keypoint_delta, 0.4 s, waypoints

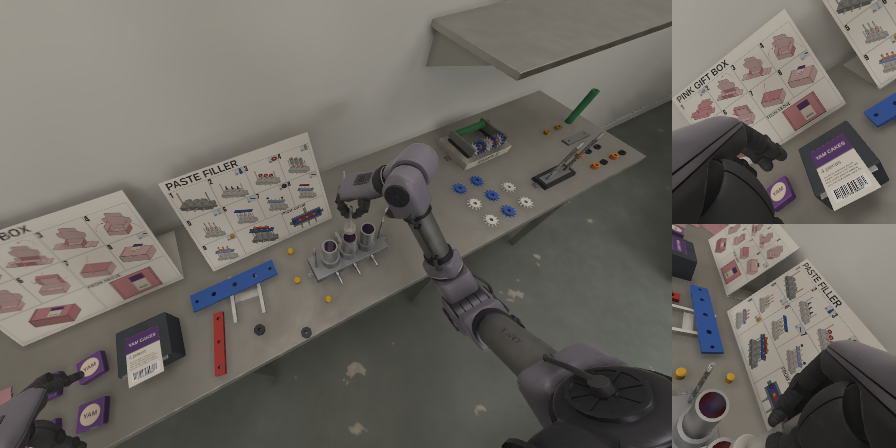R 39 554 379, -4 100 2, -94 -4 33, 4, tips 15 37 124, 21 56 125, 5 55 126, -12 43 56, -28 39 51. L -456 559 -34, 0 100 0, 56 0 -83, 96, tips 15 12 123, 26 -105 124, 5 -106 125, -16 -106 122, -40 -102 103. Base. Head -34 58. Camera 775, 0 85 53, 100 0 0

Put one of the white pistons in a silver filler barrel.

R502509485495500499503501496t502513496i499493497m500495497r500500500l500500501 L500500500
